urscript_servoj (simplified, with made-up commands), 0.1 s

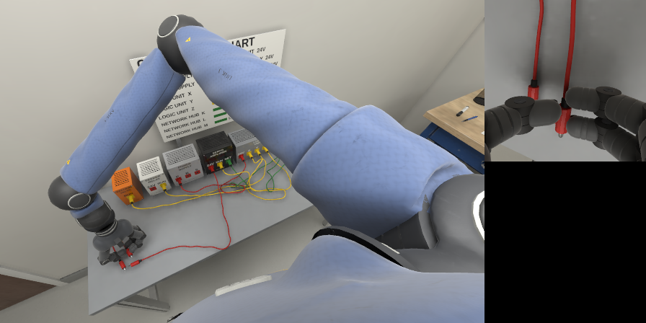R joints 92 -7 -121 105 -54 -5 -93, 491 246 47, -6 9 -99, 38 -92 -11, 4, tips 0 -15 159, 15 9 160, -15 12 161. Torso joints 837. Base. Head -26 52. Camera 126 -34 826, 56 -27 -79, -44 -90 0
servoj([1.6060, -0.1220, -2.1058, 1.8363, -0.9350, -0.0823, -1.6253])
rq_move(249)
set_thumb([0.000, -0.015, 0.159])
set_index([0.015, 0.009, 0.160])
set_middle([-0.015, 0.012, 0.161])
set_torso([0.837])
set_base([0.000, 0.000, 0.0000])
set_head([-0.4512, 0.8993])

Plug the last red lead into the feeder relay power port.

servoj([1.6082, -0.1077, -2.0944, 1.8459, -0.9445, -0.0871, -1.5734])
rq_move(255)
set_thumb([0.000, -0.003, 0.152])
set_index([0.015, 0.000, 0.155])
set_middle([-0.015, 0.001, 0.155])
set_base([0.000, 0.000, -0.0002])
set_head([-0.4522, 0.8995])
